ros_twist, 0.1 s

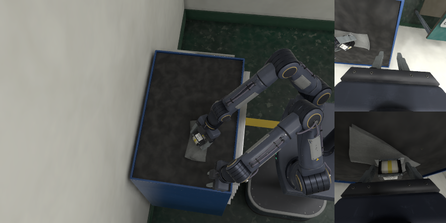R 549 67 24, 40 34 -85, -65 76 0, 86. L 475 266 132, 43 1 -90, -3 100 0, 39. Camera 471 589 1667, 14 -36 -92, -98 -16 -8

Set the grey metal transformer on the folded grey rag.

right_twist: {linear: {x: -0.022, y: -0.025, z: 0.059}, angular: {x: 0.00, y: 0.00, z: 0.00}}
right_gripper: {position: 0.086}
left_twist: {linear: {x: 0.000, y: 0.000, z: 0.000}, angular: {x: 0.00, y: 0.00, z: 0.00}}
left_gripper: {position: 0.039}
